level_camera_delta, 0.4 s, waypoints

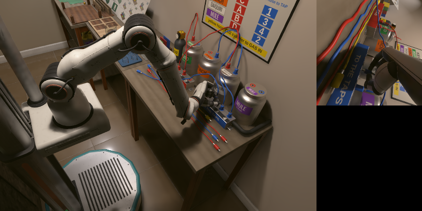R 343 784 816, 92 34 19, -18 -7 98, 2, tips 23 49 154, 26 82 157, 9 64 88, -15 62 79, -31 60 72. Base. Camera 866, 2 72 69, 100 -2 0

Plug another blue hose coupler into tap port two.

R499505500500500500498t503512495i502488493m500500500r500500499l501500501
